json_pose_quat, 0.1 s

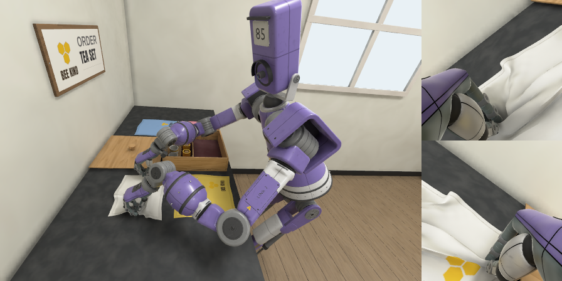R 595 -43 36, -2 0 -100, 100 0 -2, 0, tips 11 46 122, 16 57 126, 4 59 123, -12 54 122. L 585 140 20, -1 0 -100, -100 0 1, 0, tips 12 -43 123, 21 -52 126, 3 -55 124, -13 -48 122. Base. Camera 399 690 648, -11 -87 -49, -99 7 10
{"right": {"position": [0.595, -0.043, 0.036], "rotation": [0.005, -0.708, -0.706, 0.007], "gripper": 0.000, "thumb": [0.011, 0.046, 0.122], "index": [0.016, 0.057, 0.126], "middle": [0.004, 0.059, 0.123], "ring": [-0.012, 0.054, 0.122]}, "left": {"position": [0.585, 0.140, 0.020], "rotation": [0.003, 0.707, -0.707, -0.006], "gripper": 0.000, "thumb": [0.012, -0.043, 0.123], "index": [0.021, -0.052, 0.126], "middle": [0.003, -0.055, 0.124], "ring": [-0.013, -0.048, 0.122]}, "base": [0.000, 0.000, 0.000]}

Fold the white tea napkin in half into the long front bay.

{"right": {"position": [0.595, -0.044, 0.036], "thumb": [0.018, 0.069, 0.110], "index": [0.020, 0.037, 0.118], "middle": [0.005, 0.057, 0.122], "ring": [-0.012, 0.053, 0.122]}, "left": {"position": [0.587, 0.142, 0.026], "rotation": [0.003, 0.707, -0.707, -0.007], "thumb": [0.018, -0.067, 0.111], "index": [0.019, -0.032, 0.117], "middle": [0.004, -0.050, 0.122]}}
